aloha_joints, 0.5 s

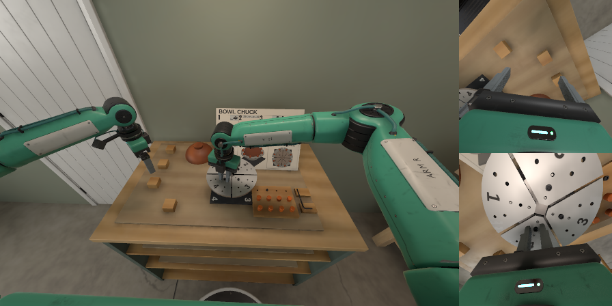R joints 96 13 -104 96 -85 76 101, 539 38 113, 0 1 -100, -34 -94 -1, 19. L joints 90 62 -85 109 91 -95 2, 546 342 186, -1 0 -100, 70 71 0, 104. Torso joints 656. Base. Camera 140 5 604, 75 3 -66, 3 -100 0
[1.564, 1.086, -1.478, 1.898, 1.595, -1.657, 0.038, 0.95, 1.683, 0.222, -1.814, 1.672, -1.485, 1.334, 1.769, 0.17, 0.656, 0.000, 0.000, 0.000]

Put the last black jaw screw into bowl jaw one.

[1.564, 1.085, -1.478, 1.900, 1.595, -1.657, 0.039, 0.95, 1.698, 0.239, -1.799, 1.686, -1.470, 1.350, 1.710, 0.14, 0.656, 0.000, 0.000, 0.000]
